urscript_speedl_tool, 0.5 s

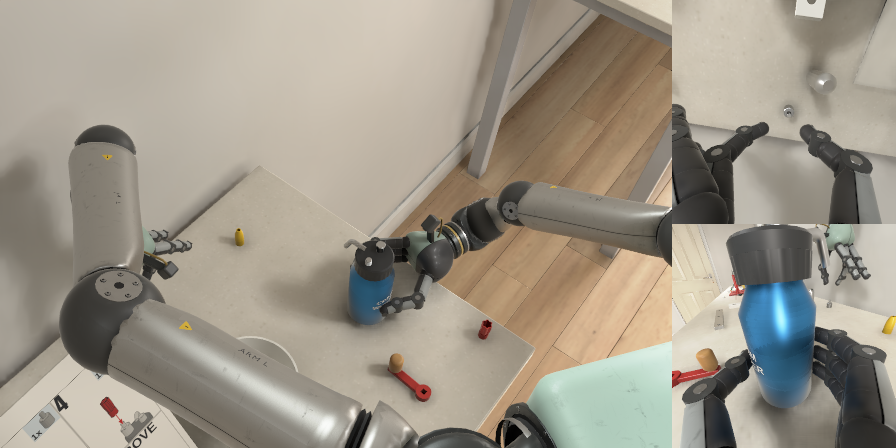R 106 1086 672, -83 10 -55, -55 0 84, 63, tips 0 -42 144, 23 38 146, 0 38 146, -23 38 146. L -266 1040 633, 1 100 1, -53 1 -85, 35, tips 0 28 145, 23 -103 129, 0 -25 146, -23 -100 132. Base. Camera 1139, 3 80 59, 100 -4 0

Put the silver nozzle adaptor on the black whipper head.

speedl(in_tool([0.000, 0.000, 0.000, 0.00, 0.00, 0.00]), a=5) # right
rq_move(158) # right
set_thumb([0.000, 0.000, 0.000]) # right
set_index([0.000, 0.000, 0.000]) # right
set_middle([0.000, 0.000, 0.000]) # right
set_ring([0.000, 0.000, 0.000]) # right
speedl(in_tool([-0.018, 0.014, 0.023, 0.00, -0.01, -0.32]), a=5) # left
rq_move(184) # left
set_thumb([0.000, 0.000, 0.000]) # left
set_index([0.000, 0.000, 0.000]) # left
set_middle([0.000, 0.000, 0.000]) # left
set_ring([0.000, 0.000, 0.000]) # left
set_base([0.000, 0.000, 0.000])
